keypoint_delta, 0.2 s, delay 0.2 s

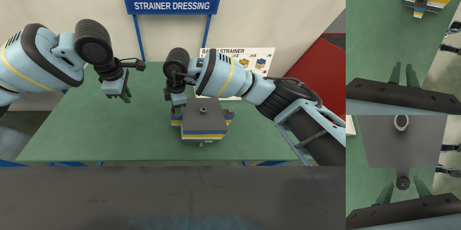R 13 395 315, 0 100 1, 22 1 -98, 54. L -175 323 314, 1 99 15, 1 15 -99, 16. Base. Head 0 54. Camera 568, 0 81 58, 100 0 0

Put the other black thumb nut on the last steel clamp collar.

R500495500500500500499500500 L498500500 B500500500 E500500
